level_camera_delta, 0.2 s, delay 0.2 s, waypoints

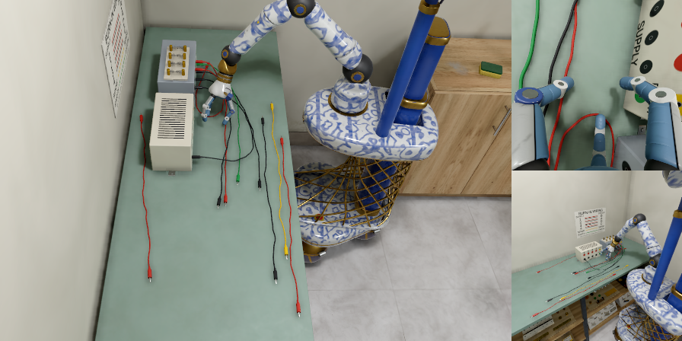R -63 1367 1427, -23 85 -47, -96 -13 24, 78, tips 0 -46 147, 40 23 146, -38 30 146. Base. Camera 1397, 6 76 65, 100 -7 0

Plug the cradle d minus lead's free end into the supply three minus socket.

R518489461498501498499t500500500i500500500m493486501 B500500500
